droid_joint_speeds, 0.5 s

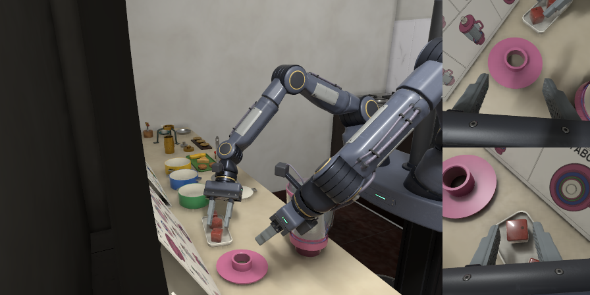R joints -11 67 -19 69 61 33 79, 676 -51 57, 39 53 -76, 81 -59 0, 42. L joints 4 47 -11 80 39 45 78, 620 178 147, 31 -57 -76, -88 -48 0, 70. Torso joints 513. Base. Camera 937 769 572, -30 -90 -31, -94 33 -3

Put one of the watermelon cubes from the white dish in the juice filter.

[0.03, 0.09, 0.03, -0.08, 0.01, -0.02, -0.02, 0.62, 0.00, 0.00, 0.00, 0.00, 0.00, 0.00, 0.00, 0.36, 0.000, 0.000, 0.000, 0.000]
